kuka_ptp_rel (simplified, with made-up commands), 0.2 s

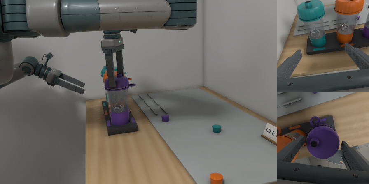R joints 82 75 -81 139 -90 93 147, 390 -358 203, 0 0 -100, -99 -13 0, 110. L joints 39 26 -65 124 29 -54 23, 528 -105 132, 43 -75 -50, -87 -50 0, 128. Torso joints 798. Base. Camera -540 -792 427, 90 34 -26, 33 -94 -7

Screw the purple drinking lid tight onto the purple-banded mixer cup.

R: PTP_REL {A1 0.42, A2 -0.07, A3 -0.33, A4 0.15, A5 0.06, A6 -0.02, A7 -23.86}
